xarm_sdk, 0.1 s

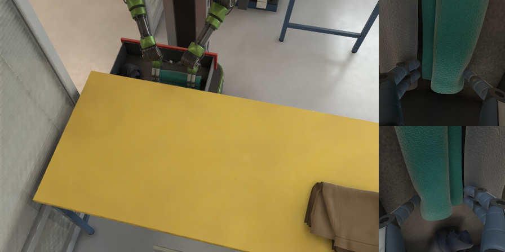R 261 -81 682, 12 0 -99, 99 -1 12, 78, tips 0 -48 145, 12 47 147, -12 47 147. L 262 116 682, 12 0 -99, -99 1 -12, 79, tips 0 48 146, 12 -47 147, -12 -47 147. Base. Camera 1400 408 2328, -46 -13 -88, -22 97 -3
right.set_servo_cartesian([260.7, -80.8, 681.9, 173.3, 0.0, 89.6])
right.set_gripper_position(527)
right.move_thumb(0.0, -48.1, 145.4)
right.move_index(11.5, 46.8, 146.5)
right.move_middle(-11.5, 47.5, 146.7)
left.set_servo_cartesian([262.4, 116.3, 682.0, -173.2, 0.0, -90.7])
left.set_gripper_position(530)
left.move_thumb(0.0, 48.4, 145.5)
left.move_index(11.5, -47.4, 146.5)
left.move_middle(-11.5, -47.3, 146.7)
base.move(0.0, 0.0, 0.0)

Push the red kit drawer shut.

right.set_servo_cartesian([260.2, -81.0, 686.1, 171.6, -0.1, 89.6])
right.set_gripper_position(529)
right.move_thumb(0.0, -48.1, 145.3)
right.move_index(11.5, 47.2, 146.5)
right.move_middle(-11.5, 48.3, 146.5)
left.set_servo_cartesian([262.2, 116.7, 686.2, -171.5, 0.1, -90.7])
left.set_gripper_position(532)
left.move_thumb(0.0, 48.5, 145.2)
left.move_index(11.5, -47.7, 146.3)
left.move_middle(-11.5, -48.1, 146.7)
